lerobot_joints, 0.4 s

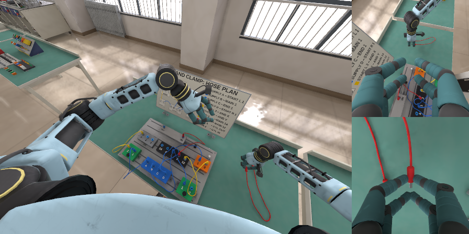R joints 21 60 -56 89 58 -62 -59, 383 -363 43, -2 0 -100, 6 100 0, 5, tips 19 -10 130, 19 12 130, -19 5 130, -19 -5 130. L joints 60 31 -59 109 89 -70 63, 417 -58 394, -6 -71 -71, -100 8 0, 14, tips 18 15 131, 19 -15 131, -19 -15 131, -19 15 131. Torso joints 888. Base. Camera 126 12 767, 58 11 -81, 18 -98 0
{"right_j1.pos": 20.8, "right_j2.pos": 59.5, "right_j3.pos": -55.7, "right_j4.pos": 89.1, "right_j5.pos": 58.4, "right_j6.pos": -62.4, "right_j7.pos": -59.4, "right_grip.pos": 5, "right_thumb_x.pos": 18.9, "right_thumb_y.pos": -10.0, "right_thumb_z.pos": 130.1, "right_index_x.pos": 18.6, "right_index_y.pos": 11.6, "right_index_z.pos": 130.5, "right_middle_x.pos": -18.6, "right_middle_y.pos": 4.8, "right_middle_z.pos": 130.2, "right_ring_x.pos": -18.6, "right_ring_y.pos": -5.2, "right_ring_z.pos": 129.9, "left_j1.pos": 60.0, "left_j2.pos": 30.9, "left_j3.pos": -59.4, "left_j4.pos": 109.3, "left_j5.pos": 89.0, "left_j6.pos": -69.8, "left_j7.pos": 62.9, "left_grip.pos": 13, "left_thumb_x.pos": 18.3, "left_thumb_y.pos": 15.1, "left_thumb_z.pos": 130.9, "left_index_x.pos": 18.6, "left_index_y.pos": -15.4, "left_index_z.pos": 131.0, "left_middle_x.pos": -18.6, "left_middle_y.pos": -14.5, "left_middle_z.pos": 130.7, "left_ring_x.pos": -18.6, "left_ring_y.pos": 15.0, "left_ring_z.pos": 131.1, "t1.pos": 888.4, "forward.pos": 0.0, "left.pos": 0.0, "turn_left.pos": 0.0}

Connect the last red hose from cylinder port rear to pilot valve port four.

{"right_j1.pos": 22.5, "right_j2.pos": 59.7, "right_j3.pos": -49.2, "right_j4.pos": 99.1, "right_j5.pos": 63.3, "right_j6.pos": -76.0, "right_j7.pos": -21.3, "right_grip.pos": 0, "right_thumb_x.pos": 18.8, "right_thumb_y.pos": 7.2, "right_thumb_z.pos": 121.2, "right_index_x.pos": 18.6, "right_index_y.pos": -15.3, "right_index_z.pos": 115.7, "right_middle_x.pos": -18.6, "right_middle_y.pos": -20.4, "right_middle_z.pos": 113.7, "right_ring_x.pos": -18.6, "right_ring_y.pos": 18.9, "right_ring_z.pos": 114.6, "left_j1.pos": 60.0, "left_j2.pos": 30.9, "left_j3.pos": -59.4, "left_j4.pos": 109.3, "left_j5.pos": 89.0, "left_j6.pos": -69.8, "left_j7.pos": 62.9, "left_grip.pos": 13, "left_thumb_x.pos": 18.3, "left_thumb_y.pos": 15.5, "left_thumb_z.pos": 130.8, "left_index_x.pos": 18.6, "left_index_y.pos": -15.4, "left_index_z.pos": 130.5, "left_middle_x.pos": -18.6, "left_middle_y.pos": -14.9, "left_middle_z.pos": 130.8, "left_ring_x.pos": -18.6, "left_ring_y.pos": 14.8, "left_ring_z.pos": 130.6, "t1.pos": 888.5, "forward.pos": 0.0, "left.pos": 0.0, "turn_left.pos": 0.0}
